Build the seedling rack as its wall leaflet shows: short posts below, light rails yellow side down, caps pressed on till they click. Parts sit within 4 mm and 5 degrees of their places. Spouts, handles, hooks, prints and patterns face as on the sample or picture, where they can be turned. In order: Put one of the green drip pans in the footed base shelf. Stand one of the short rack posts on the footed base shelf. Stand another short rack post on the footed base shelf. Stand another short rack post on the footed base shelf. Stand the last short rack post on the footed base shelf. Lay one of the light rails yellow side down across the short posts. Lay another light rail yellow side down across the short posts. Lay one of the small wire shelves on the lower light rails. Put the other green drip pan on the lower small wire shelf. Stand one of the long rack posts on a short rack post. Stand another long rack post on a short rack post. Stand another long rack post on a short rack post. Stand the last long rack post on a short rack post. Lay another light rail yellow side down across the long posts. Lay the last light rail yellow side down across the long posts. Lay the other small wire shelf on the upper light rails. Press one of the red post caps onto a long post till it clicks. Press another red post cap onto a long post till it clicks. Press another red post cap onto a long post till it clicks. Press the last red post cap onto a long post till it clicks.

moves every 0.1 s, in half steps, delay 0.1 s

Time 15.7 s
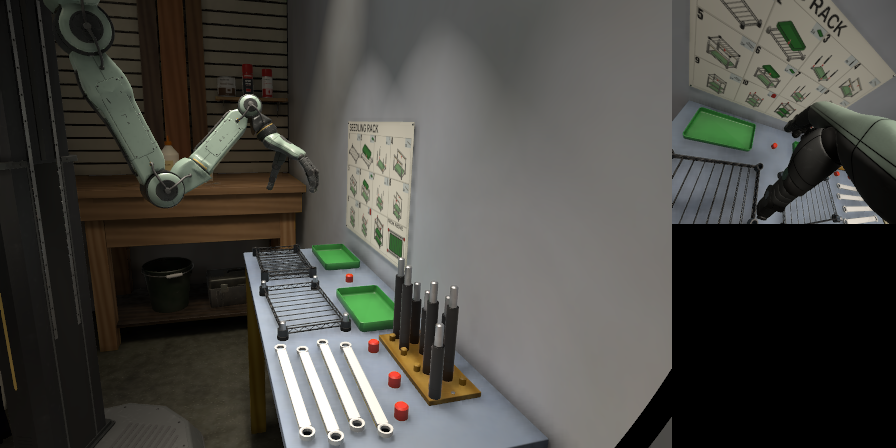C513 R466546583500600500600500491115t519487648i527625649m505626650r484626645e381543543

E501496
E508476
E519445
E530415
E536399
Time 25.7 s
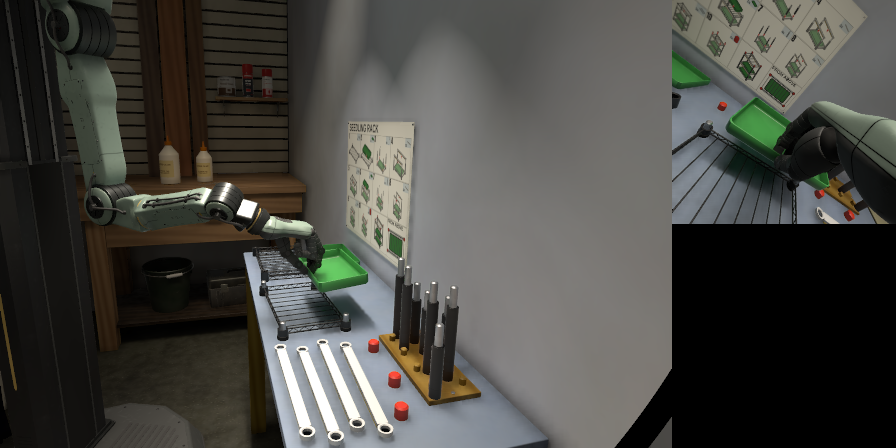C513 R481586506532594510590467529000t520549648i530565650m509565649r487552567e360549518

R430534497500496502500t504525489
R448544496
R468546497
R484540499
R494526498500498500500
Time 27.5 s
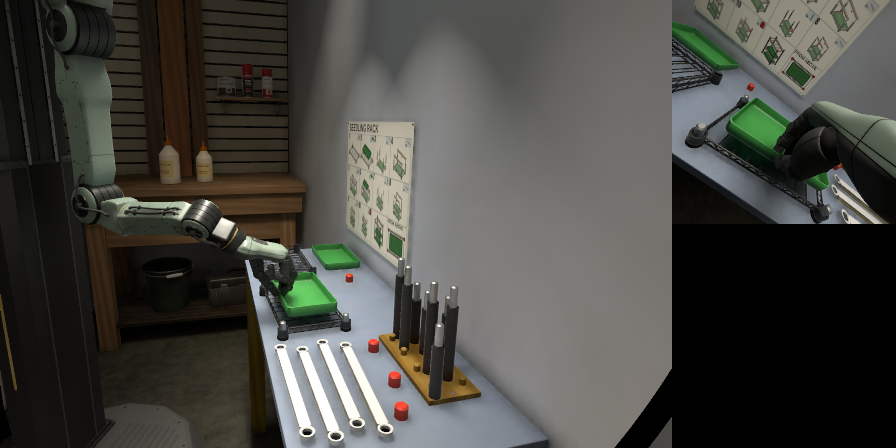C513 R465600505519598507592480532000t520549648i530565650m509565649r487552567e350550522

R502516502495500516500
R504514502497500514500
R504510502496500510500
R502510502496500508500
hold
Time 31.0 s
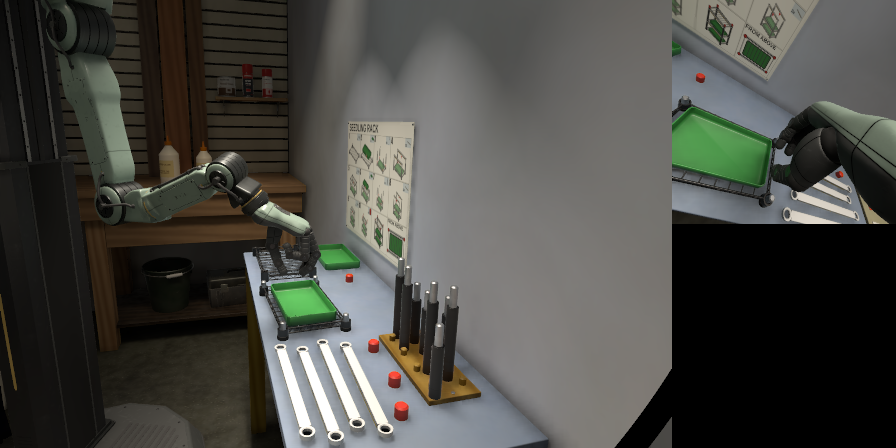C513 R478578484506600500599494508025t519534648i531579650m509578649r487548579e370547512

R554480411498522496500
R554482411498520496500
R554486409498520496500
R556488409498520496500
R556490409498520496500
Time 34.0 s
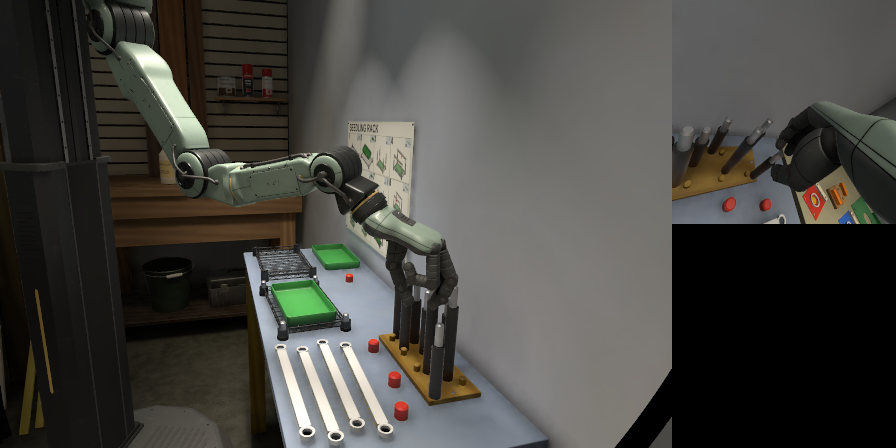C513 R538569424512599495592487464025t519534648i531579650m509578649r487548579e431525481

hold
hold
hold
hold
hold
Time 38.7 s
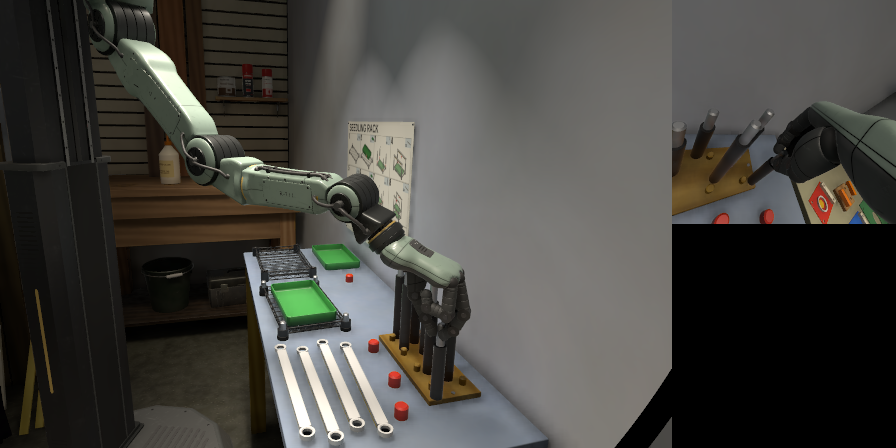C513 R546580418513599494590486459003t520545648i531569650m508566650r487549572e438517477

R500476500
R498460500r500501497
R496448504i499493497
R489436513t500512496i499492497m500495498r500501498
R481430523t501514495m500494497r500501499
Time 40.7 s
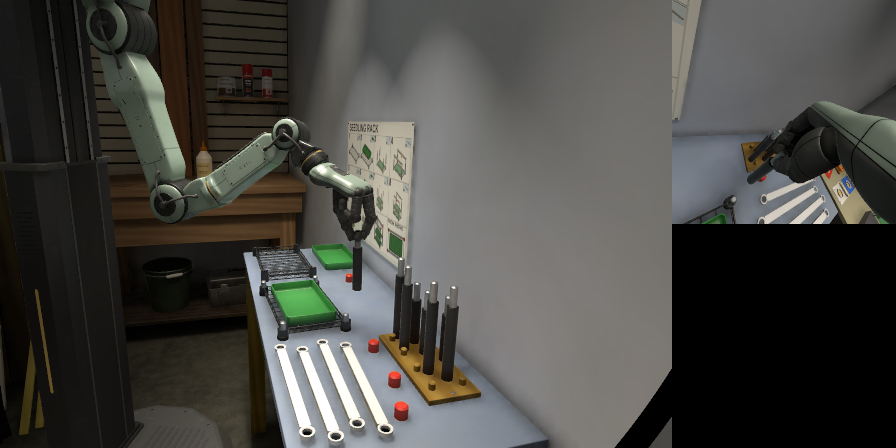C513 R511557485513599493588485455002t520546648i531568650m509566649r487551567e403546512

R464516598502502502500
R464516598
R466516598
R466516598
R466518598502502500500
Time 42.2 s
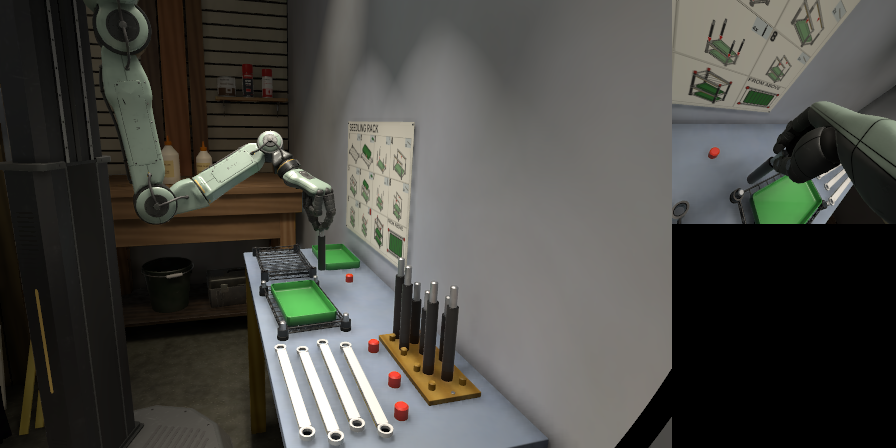C513 R490567544512599493586486452002t520546648i531568650m509566649r487551567e385549523

Ri498491497m499495498
hold
hold
R490510506
R479520513
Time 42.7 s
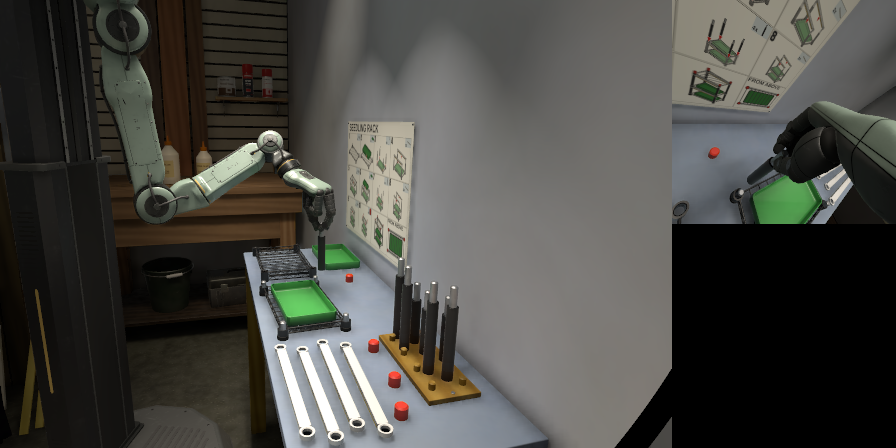C513 R490567544512599493586486452002t520546648i531568650m508566650r487551567e385549523

R477524513
R482522511
R490520506
R498520502502500500500
R500520500
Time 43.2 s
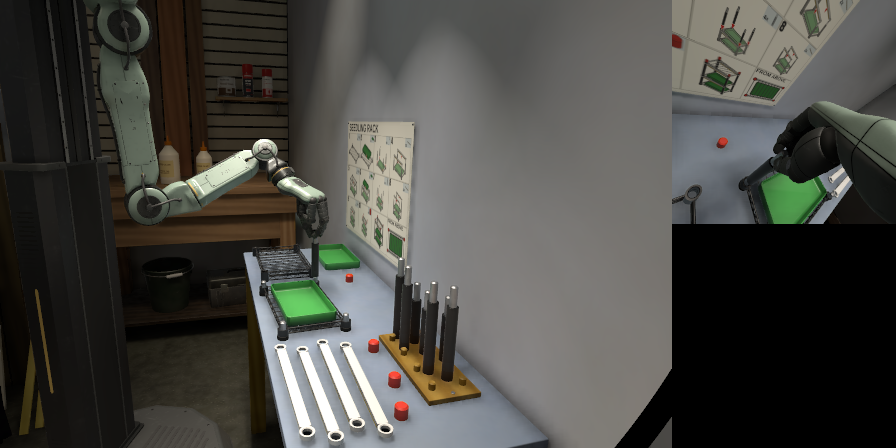C513 R485573547512599493586486452002t520546648i531568650m508566650r487551567e380549521

R500518500
R500520500
R500522500
hold
R500508500i497490496
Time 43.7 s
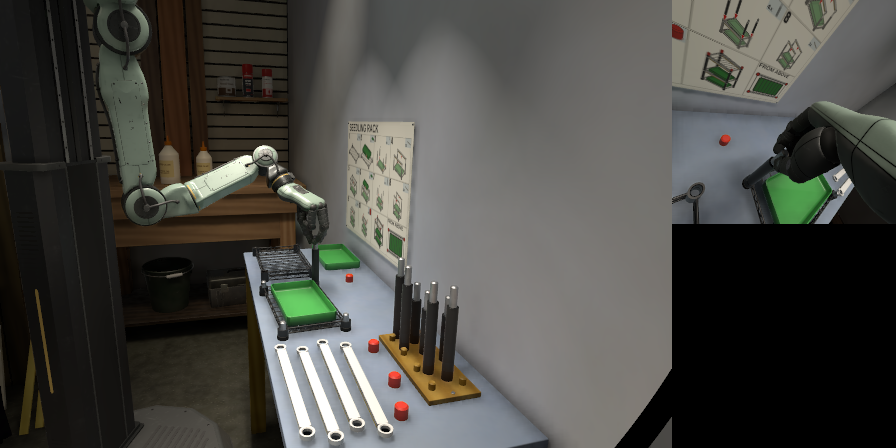C513 R486578547512599494586486452002t519546648i531568650m508566650r487551567e379550520

hold
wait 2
R500504498t501507498i499495498m500498499
R500500498t500501500i501500500m500500501
Rt500499500i500501500m500501500
R500500500
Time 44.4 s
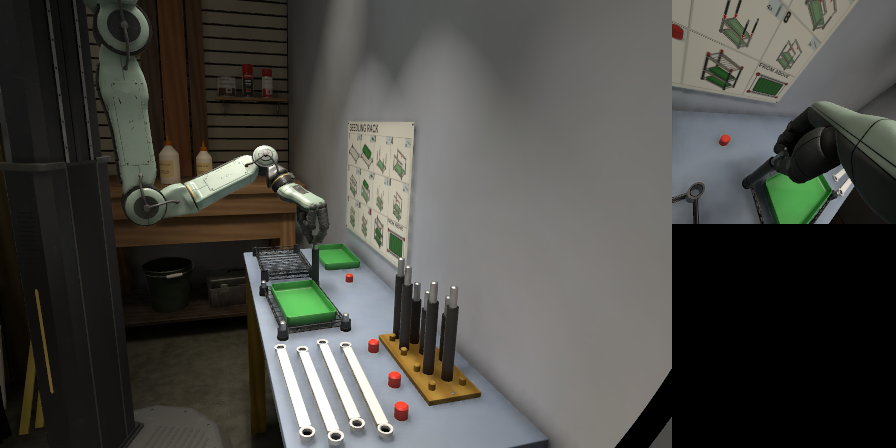C513 R486577547512599494586486452003t519546648i531569650m508566650r487551567e379550520

Rt500499500i499500500m500501500
R500498500t500499500i499500500m500502500
Rt500497500i500503500m500504500
R500498500t500496499i500503499m500505499
R500498500t500498500m500504500
Rt500499500i500501500r500499503
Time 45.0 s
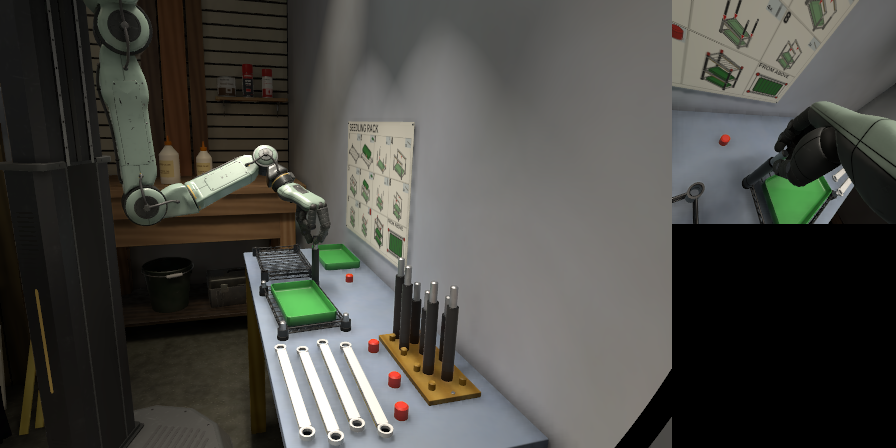C513 R486577547512599494586486452012t519541648i530573650m508571649r487551567e379550520

Rt500499501i500499501r500499506
Rr500499507
R500498500t500497500i500501500m501503500r500499507
R500484500t500494500i500505500m501506500r500499506
R500468500r500499505
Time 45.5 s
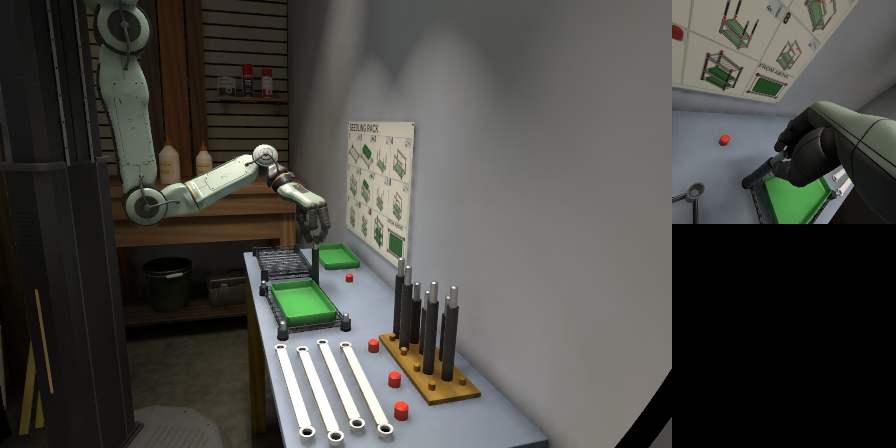C513 R486577547512599494586486452016t519539649i530574650m508574650r487550576e379550520

R502454498500496500500i500504500r500499503
R506448494500492500500
R513456479500488500500t501499500
R522468465500486500500
R534484446500482500500
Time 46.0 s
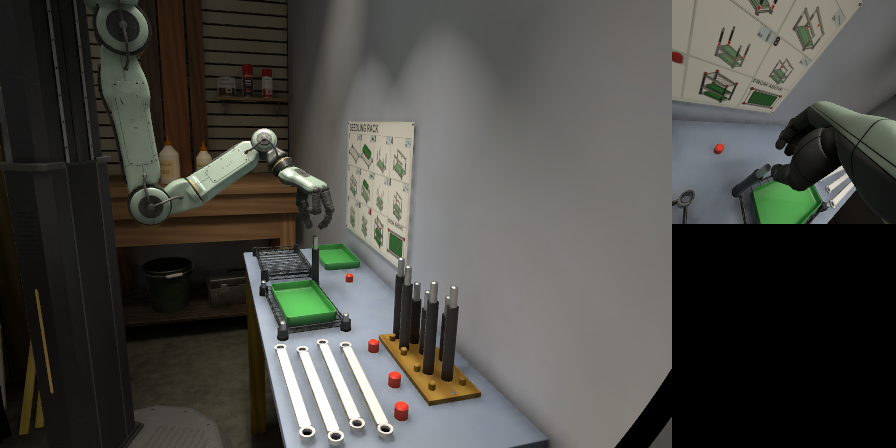C513 R488565544513599495590486458025t519534649i531579650m509578650r487548580e382549522

R545496432500478500500
R547502428498478500500
R543506432498482498500
R534506448500488498500
R522506467500492500500
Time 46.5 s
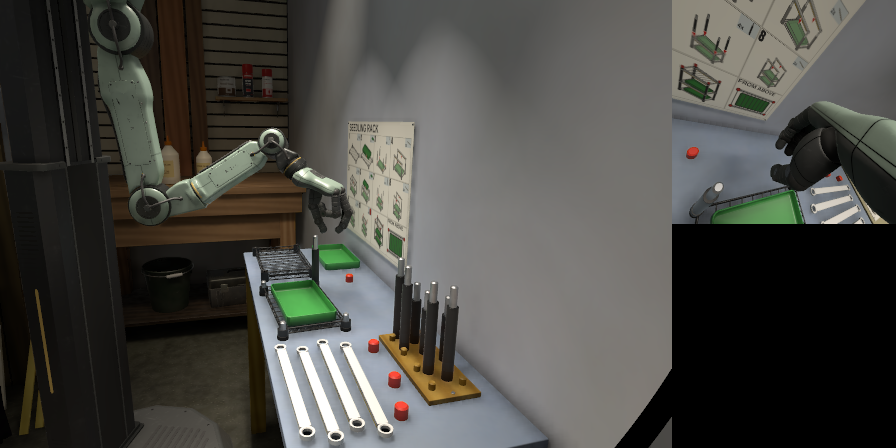C513 R499564527513599497596487475026t520534649i531579650m509578650r487548580e385549520

R511502485
hold
R500500500500500498500
hold
hold
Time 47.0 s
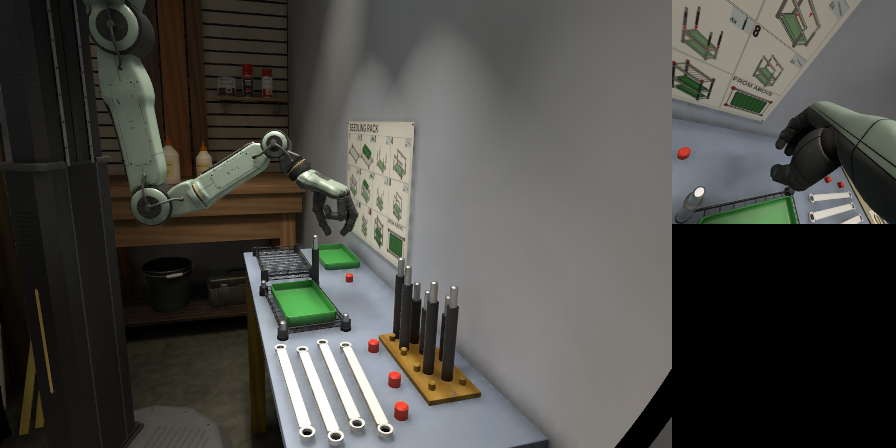C513 R501565524513599497597486478026t520534649i531579650m509578650r487548580e386549520

R500502500
R500512500e500510500
R500526500e500528500
R500538500e500540500
R500542500e500542500
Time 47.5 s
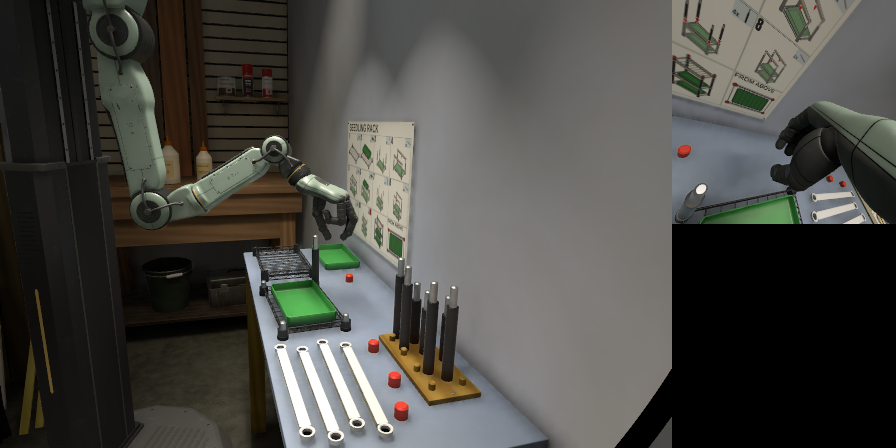C513 R501569524513599497597486478026t520534649i531579650m509578650r487548580e386552520

R500534500e500536500
R500518500e502522500
hold
hold
hold
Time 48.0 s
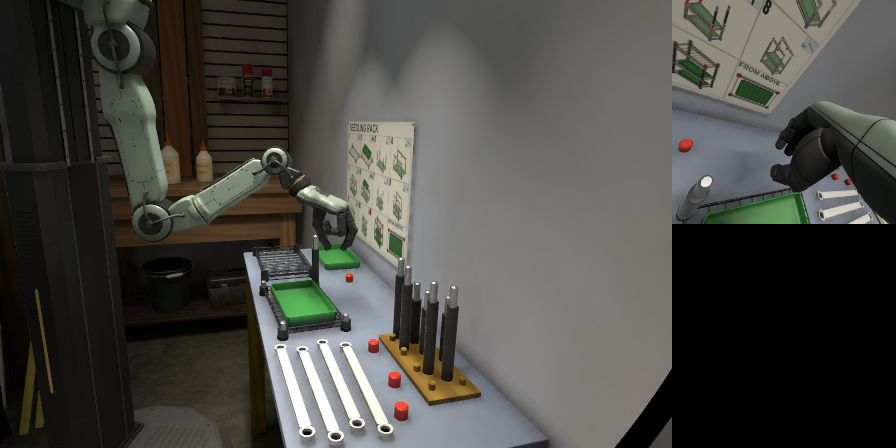C513 R501575524513599497597486478026t520534649i531579650m509578650r487548580e386559520

hold
R505494484500496500500
R514488465500492500500
R525478445500488500500
R533472426500486500500
R538466414500482500500
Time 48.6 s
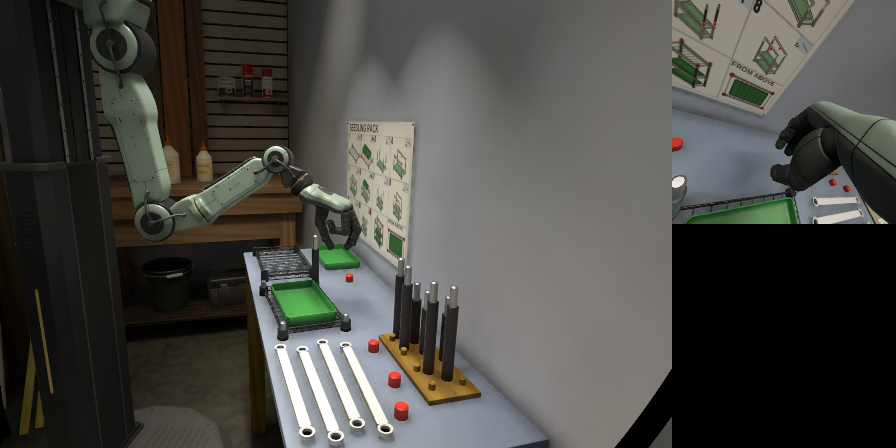C513 R504572517513599498598486483026t520534649i531579650m509578650r487548580e390559519

R542464408500480500500
R544464406500480500500
R544466406498480500500
R546468404498480498500
R546470406500480498500
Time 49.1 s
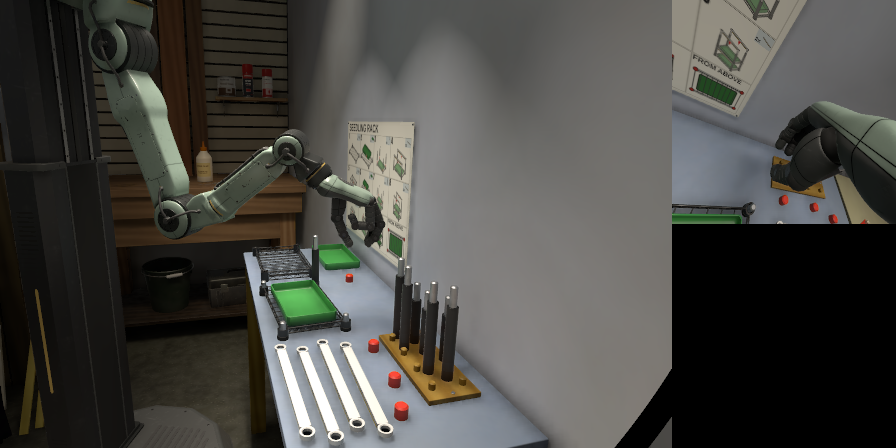C513 R516563492513599500599487502026t520534649i531579650m509578650r487548580e408554509

R548472406500480500500
R550478406500478500500
R552484410500476500500
R552490416500476500500
R549498428498478498500
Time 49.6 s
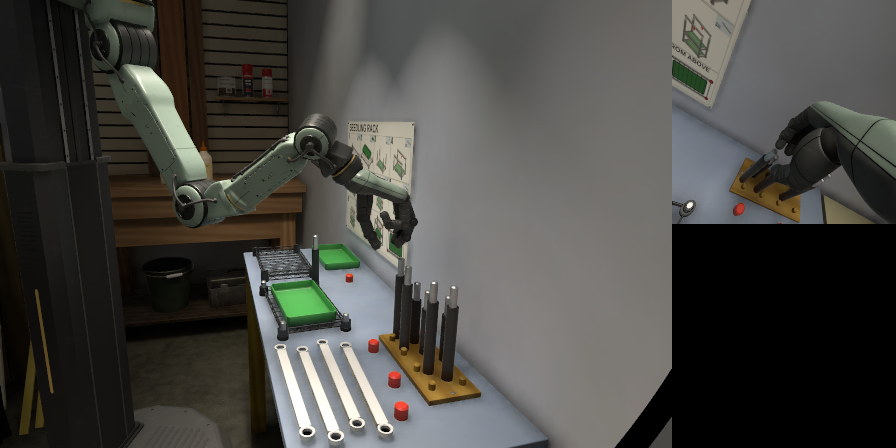C513 R529556467513599504596487523026t520534649i531579650m509578650r487548580e427542490

R543506440498480498500
R542514450498480498500
R540522464500480498500
R535534480500478500500
R530546501498478500500
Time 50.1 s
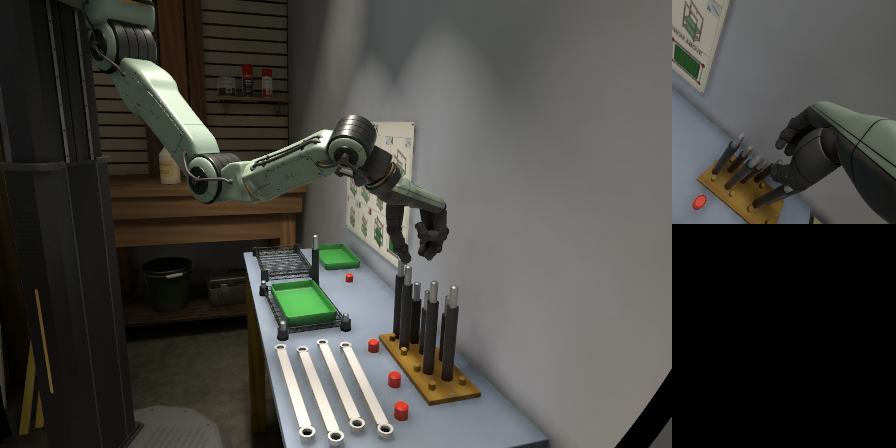C513 R540558451512599506590486541026t520534649i531579650m509578650r487548580e440525476

R527552519498480498500
R519546525500484498500
R513532521500488500500
R507516512
hold
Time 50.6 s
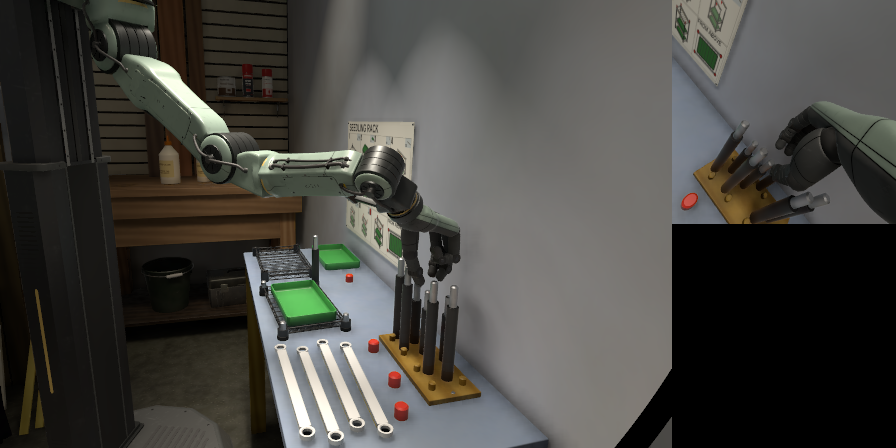C513 R548570454511599508581486558026t520534649i531579650m509578650r487548580e447515473

hold
R500500502
hold
hold
hold
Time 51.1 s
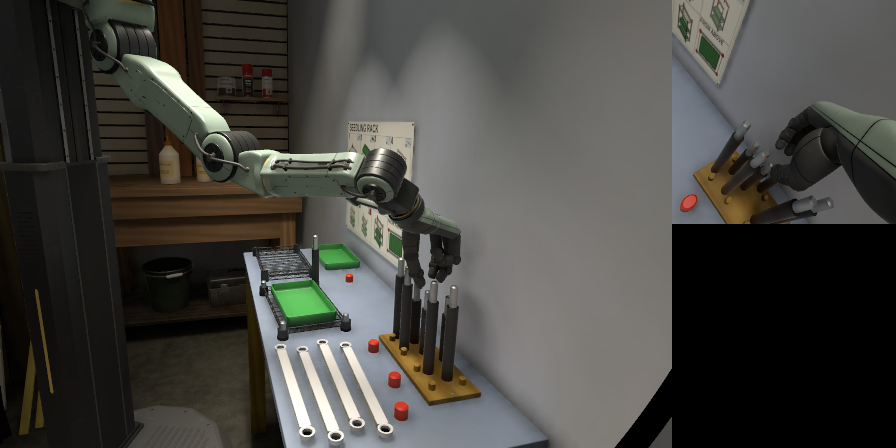C513 R548571454511599508580486558026t520534649i531579650m509578650r487548580e448515473

R498512500t500501500i500499500
R498524502t500505499i500497499m500498499r500500499
R500532502t500501500i500498500m500499500r499500500
R500534502t500502500i500499500r499500500
R500530500t500506498i500497499m499497499r500500498
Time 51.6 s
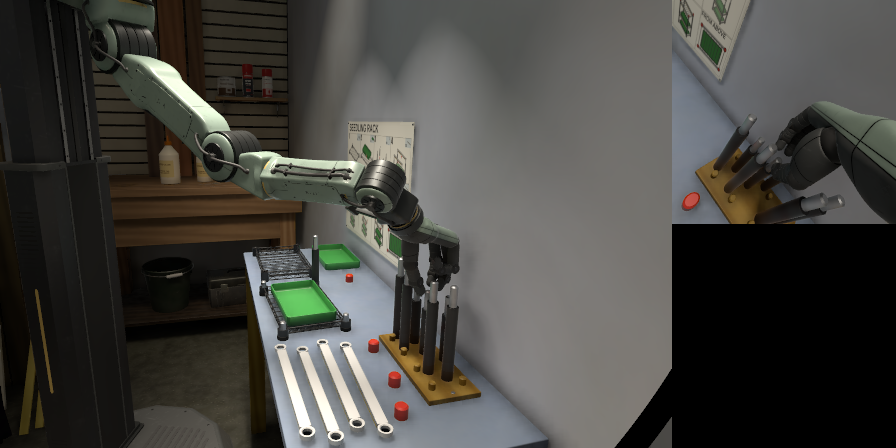C513 R548576455511599508580486558022t520536648i531577650m509577649r486548579e448515473

R500522500t500500501i500499500m500499500r501500500
R500510500t500501500i500499500m500499500
Rt500504499i500498500m500498500r500500498
Rt500498500i500501500m500500501r500500501
hold
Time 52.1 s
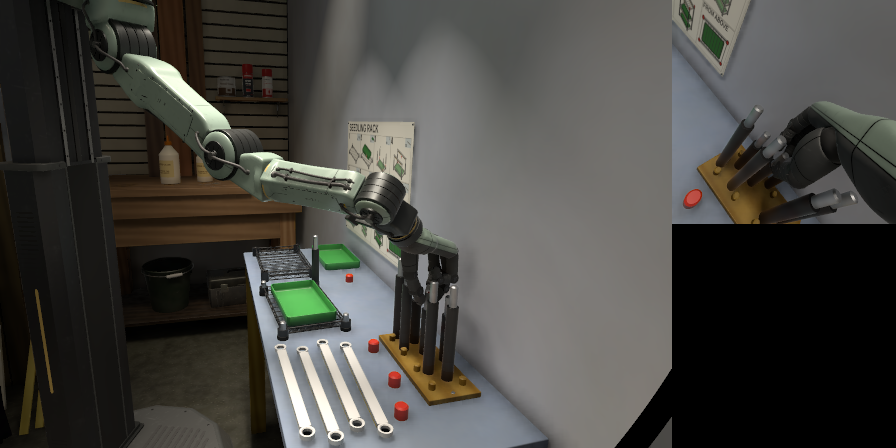C513 R548580455511599508580486558015t520540648i531574649m508575649r487548578e448514473

Rt500498501i500500501m500500501r500500502
Rt500503501i500496501m500495500
Ri500495500
Rt500505500i500493499m500494499
Rt500505500i500493500m500494500
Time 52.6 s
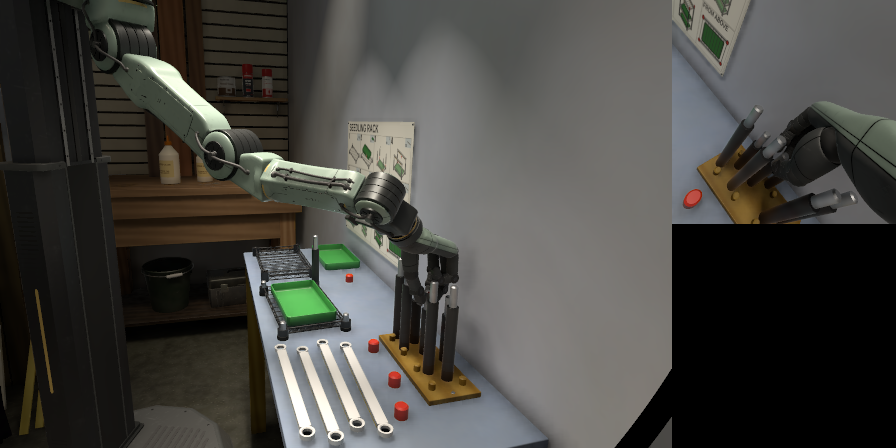C513 R548580455511599508580486558012t520540649i531572650m508571650r487548580e448514473

Rt500505500i500495500m500495500
Rt499500500i500495500m500501500
Rt500504499i500498499m500498499
Rt500510497i499496499m499494498r500500498
Rt501513496i499496498m499492497r500500496
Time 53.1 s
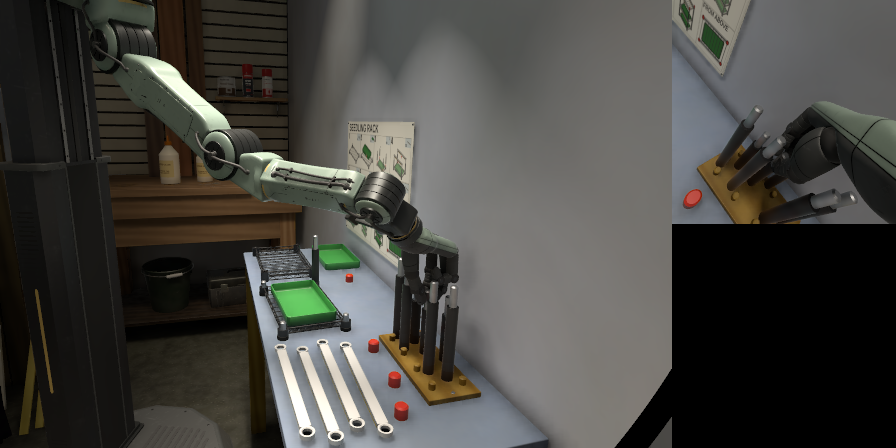C513 R548580455511599508580486558006t520542649i531565650m508569650r487548580e448514473

hold
Ri499495498m500492496r500500496
Ri499496499r500500497
Rr500500497
Rm500493497r500501497
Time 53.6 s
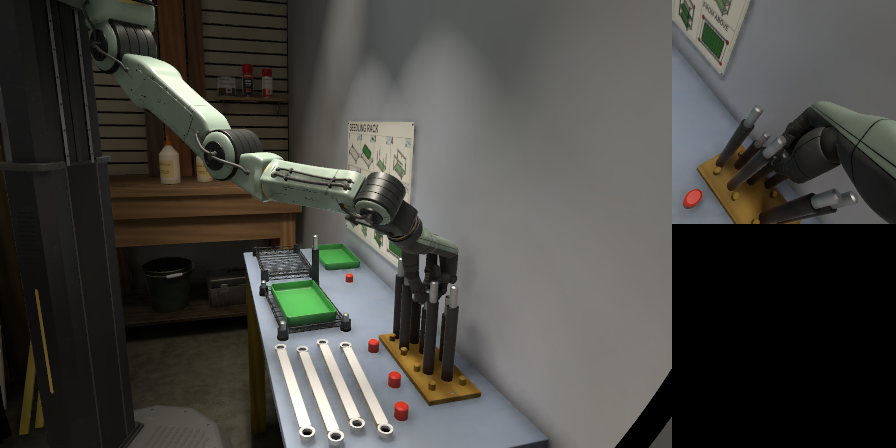C513 R548580455511599508580486558003t521544649i531564650m508568650r487548574e448514473

R500498500
R500488500r500501497
R500474500
R500460500r500501497
R500446500500498500500
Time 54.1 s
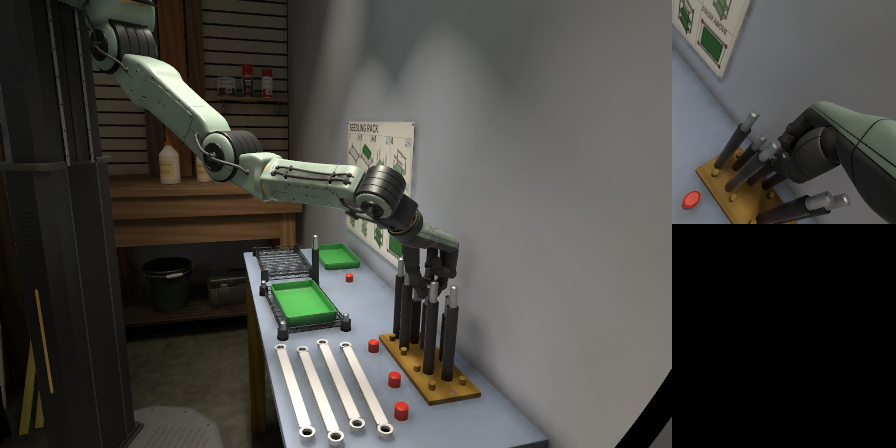C513 R548576455511599508580486558003t521544649i531564650m508568650r487550570e448515473

R498426494500496500500t499512496m499492496r500501498
R495408486498494500500t500514495i499496498m499491496r499502499
R489402478498492500500t500515495i499495498
R483402477498492500500t500515495m499490496r500501500
R473412475498490500500
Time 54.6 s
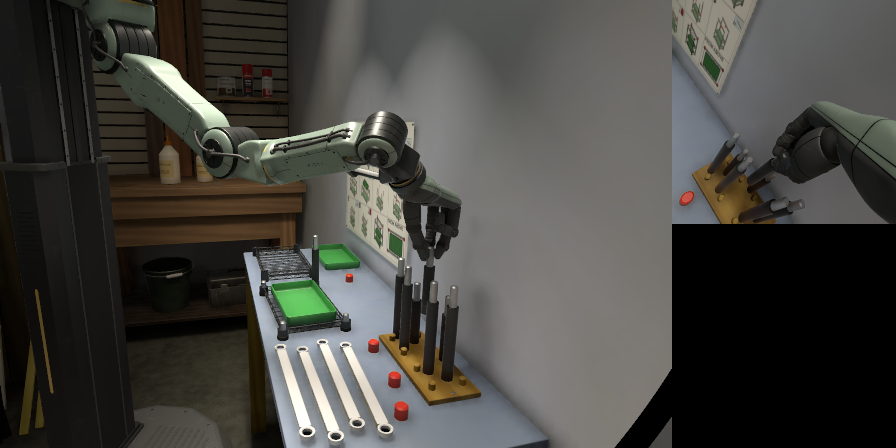C513 R546554451511599507577487562002t521545649i531564649m508568650r486552567e448513472

R461426478498488502500
R451446486498488502500
R448466498500490502500
R445486517500490502500
R444498537502488502500
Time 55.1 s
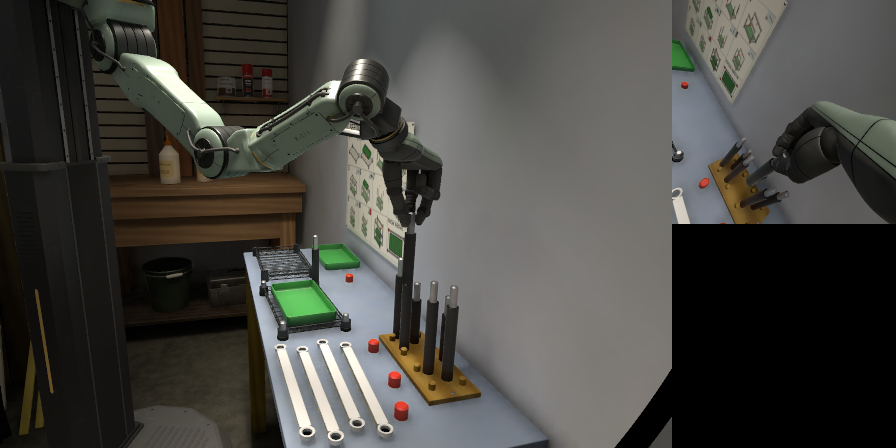C513 R534538448511599506571488569001t521545649i531563649m507567650r486552567e446512468

R441514557502486502500
R441526573502486502500
R446534585504486502500
R450538588504486502500
R452542586504488502500t498515495m500490495
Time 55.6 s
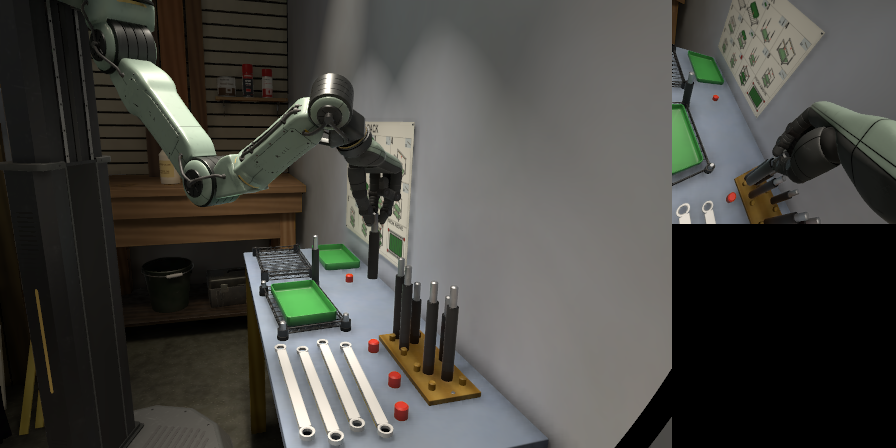C513 R519543466510599508562488577001t521545649i531563649m507567650r486552567e436528476

R456542586504488502500
R456544588502488502500
R458542588502488500500
R460540580504490500500
R465534570504492502500
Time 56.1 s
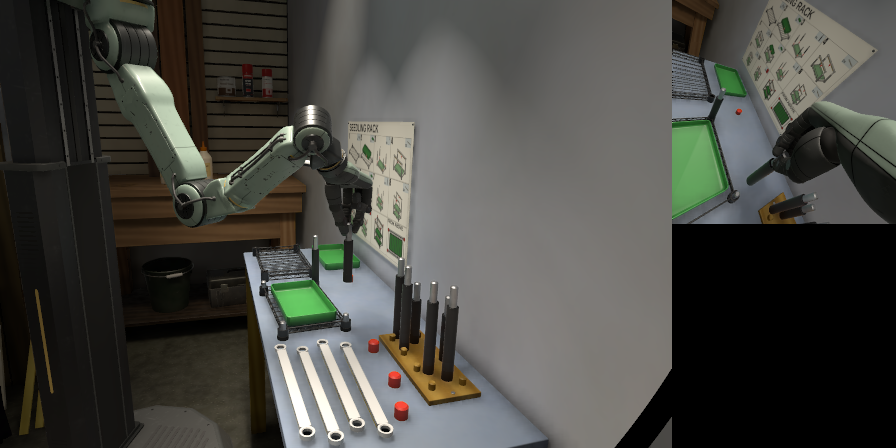C513 R508554487509599510554487583001t520545649i531563649m507567650r486552567e425542490

R474526551502494502500
R483516533502496500500t498513496i499496499m500491496
R493508516t498512496i499497499
Rt498510496i499498499m500492496
hold
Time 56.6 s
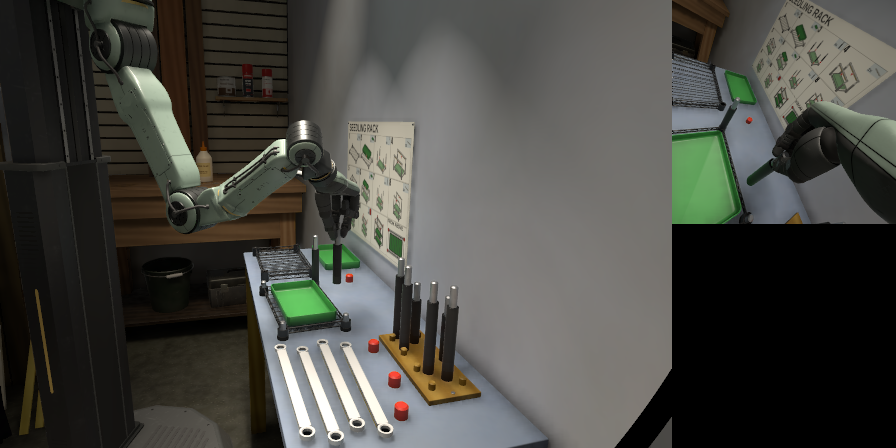C513 R502560500508599512550485585002t520544649i531563650m508568650r486552567e418548498

R500500498
Rt498511497
hold
R500494500
R500482500e502482500
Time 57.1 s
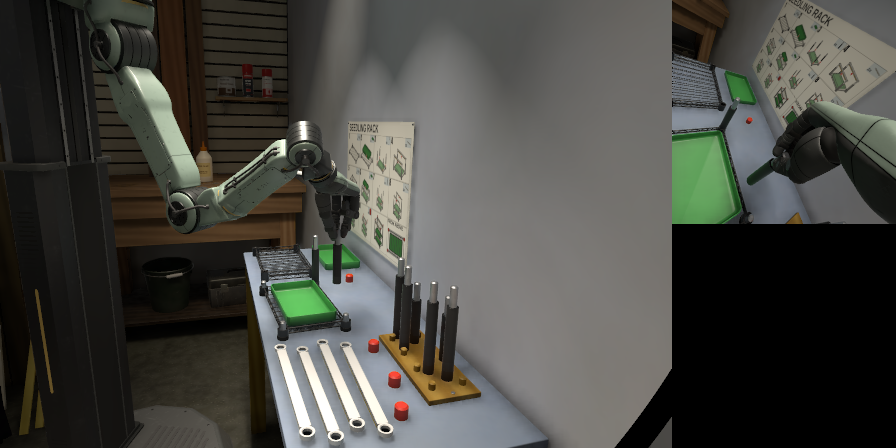C513 R502560499508599512550485585002t520544649i530563649m508567650r486552567e418548497

R500468500e500464500
R500454500e502454500
R498446500e504454498
R498450500e504456500
R500458500e502458500
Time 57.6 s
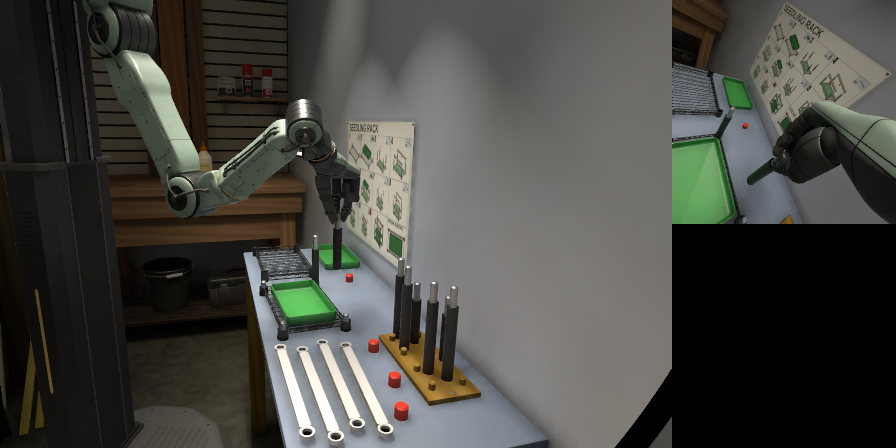C513 R501549499508599512550485585002t520544649i531563649m508568650r486552567e419539497

R500460500e502458500
R500462500e500460500
R500474500e496464502
hold
hold
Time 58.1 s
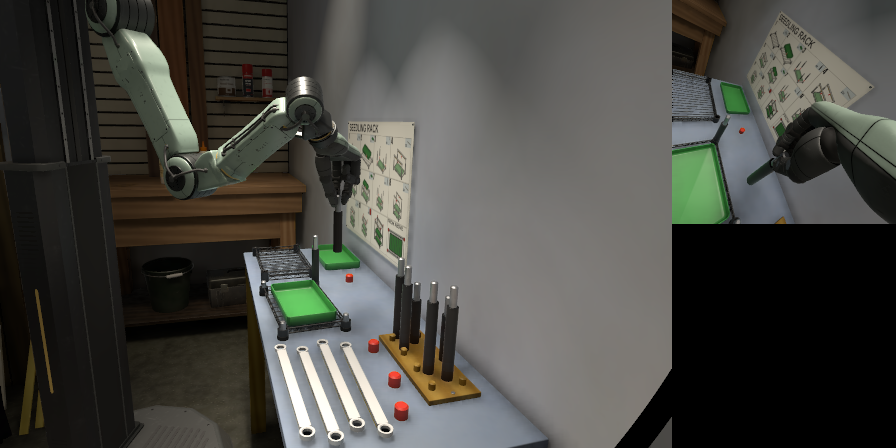C513 R502540499508599512550485585002t520544649i531563649m508568650r486552567e418528497

hold
hold
hold
R488504509500498500500
R475512519500496500500
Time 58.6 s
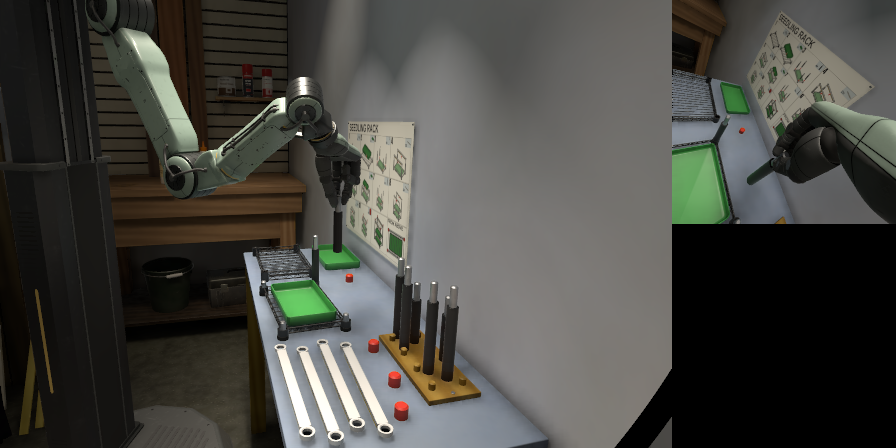C513 R501540499508599512550485585002t520544649i531563649m508568650r486552567e418528497

R459522532500492500500
R448528542500490500500t497511497i500498500
R436534551500490500500
R430536555500488502500
R429538557500488502500
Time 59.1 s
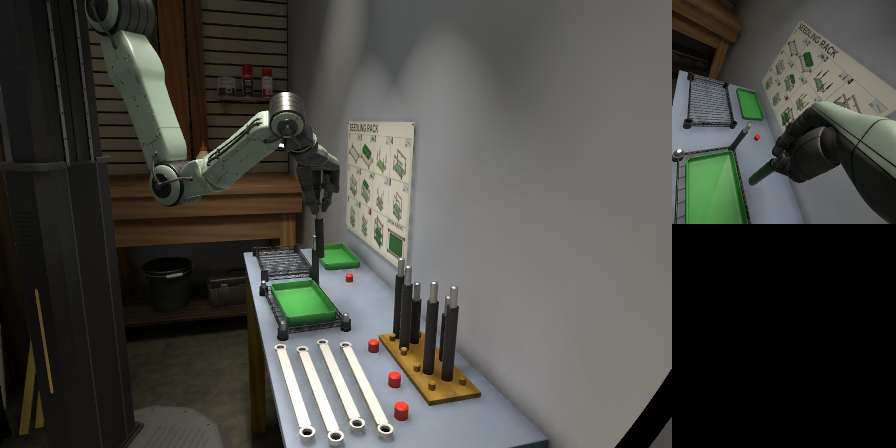C513 R488547510507599512543486589002t520544649i531563650m508568650r486552567e407534504

R429538557500488502500t497512496i499498499m500491496
R428540555500488502500
R428538555500488500500t498514495i499497499m499490495
R426538555502486500500t498512496i499499499m499491496
R428538553502486502500t498511496
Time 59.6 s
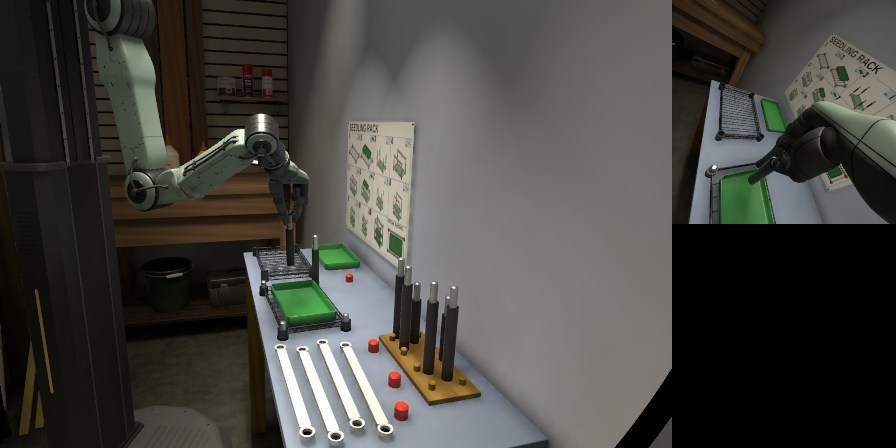C513 R470557524506599512534487593002t520544649i531563650m508568650r486552567e387539514

R436536549500488502500i499498499m500491495
R446530543500492502500
R457522532502494502500m500491496
R473514521502496500500
R488506511500498500500i500499499
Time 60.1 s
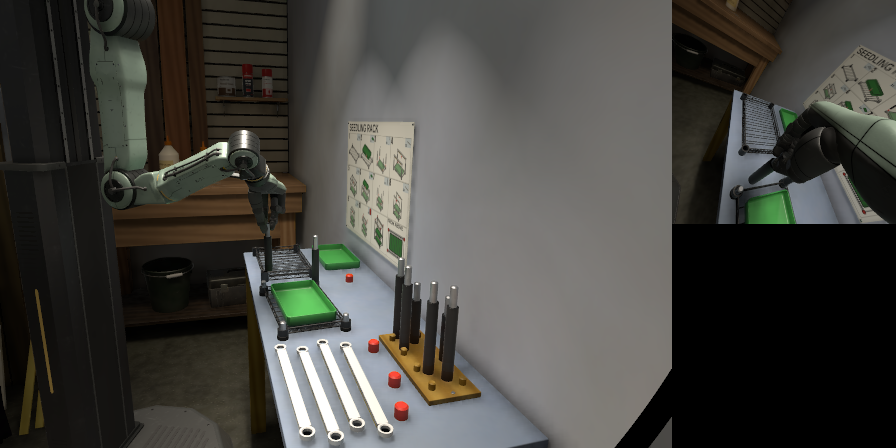C513 R453566537503599513525486596002t520544649i530563650m508568650r486552567e370539520

R496502502
hold
hold
hold
hold
hold
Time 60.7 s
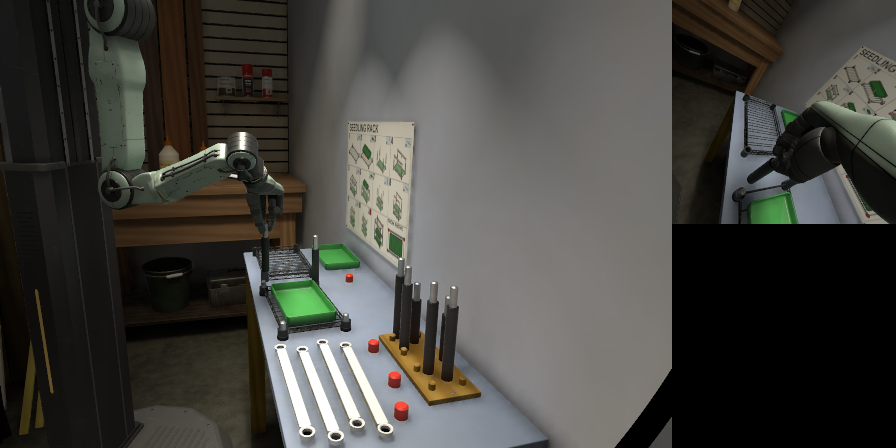C513 R452567538503599513524487596002t520545649i531564649m508568650r486552567e368539521

R498510490500500498500
R493520480498500496500
R493524480
R495522486498500498500
R498520492
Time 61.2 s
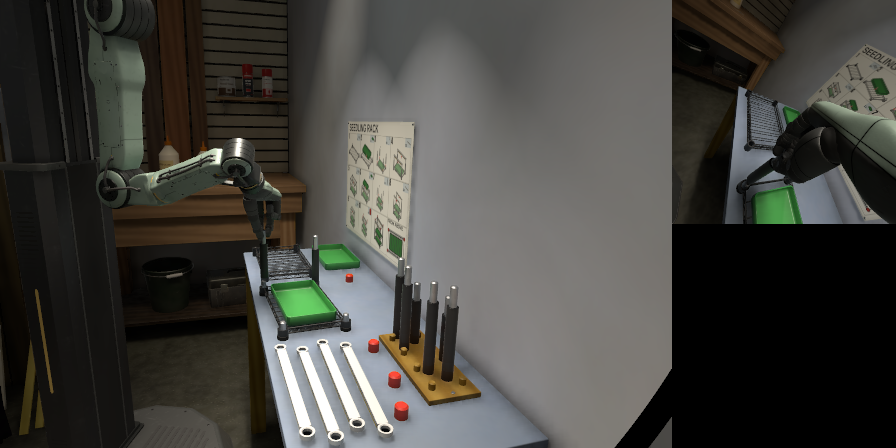C513 R451571535505599512524487596002t520545649i531564649m508568650r486552567e366539522

R498520498
R500518500
R500518500
R500520500t498512496i499498500m499490495
R500522500t498513496i499497500m499489495
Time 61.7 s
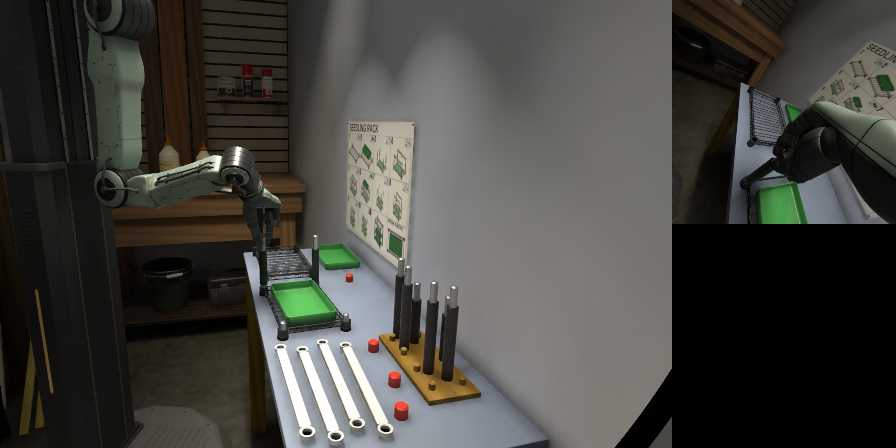C513 R451575534506599512524487596002t520545649i531564649m508568650r486552567e365539522

R500516500t499515495i499496499
hold
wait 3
R500504500t499507498i499498500m500494498
R500500500t500499500i500499500m500499500
R500500500i500501500m500501500
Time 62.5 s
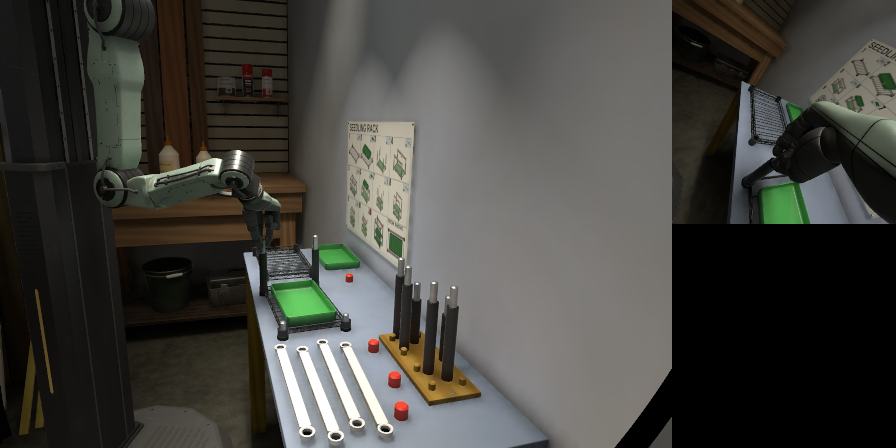C513 R450577534506599512524487596002t520545649i531564650m508568650r486552567e365539522

R500500500
R500498498t500500499i500502500m500501500
Rt500499500i500502500m500501500
R500498498t500496500i500505500m500504500
R500498498t500496500i500505499m500504499
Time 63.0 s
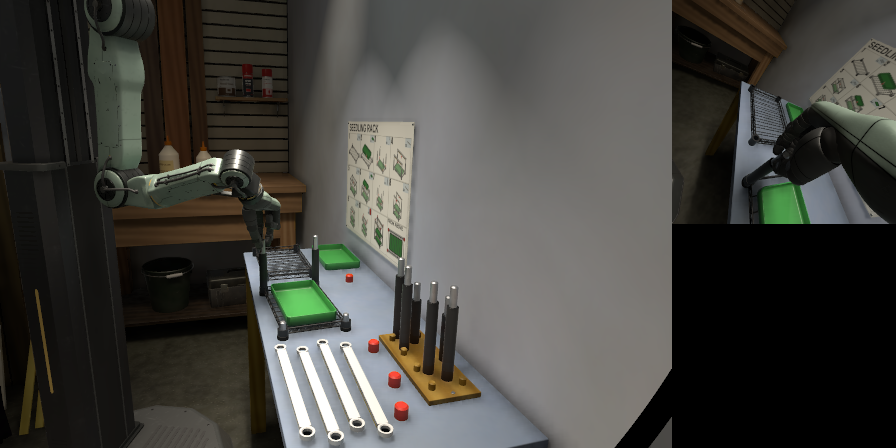C513 R450577534505599512524487596007t520542649i531567650m508571651r486552567e365539522

Rt500498500m500504499
Ri500503500m500500499r500499503
Rm500499500r500499506
Rm500498500r500499506
R500496500t500498500i500503500m500501500r500499506
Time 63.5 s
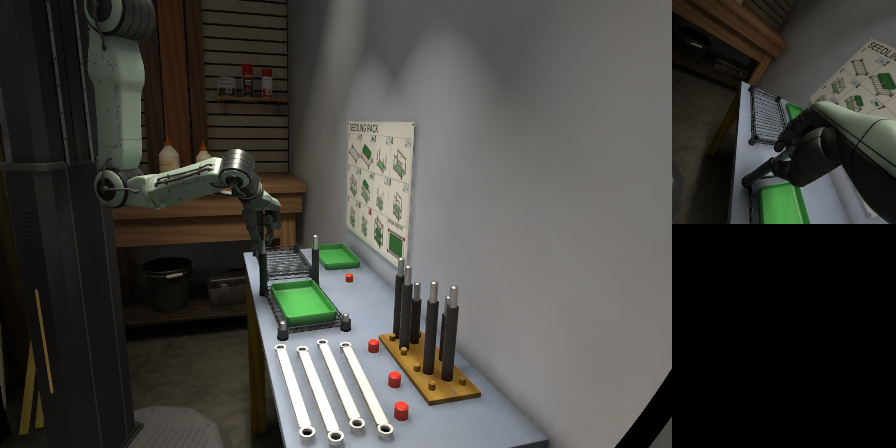C513 R450577533505599512524487596014t520540649i531572650m508574650r487551572e365539522

R500482500t500494500i500506500m500505500r500498505
R500466500i500506500r500498505
R504444496500504500500m500504500
R508428490500508500500
R519428479500514500500r500500501
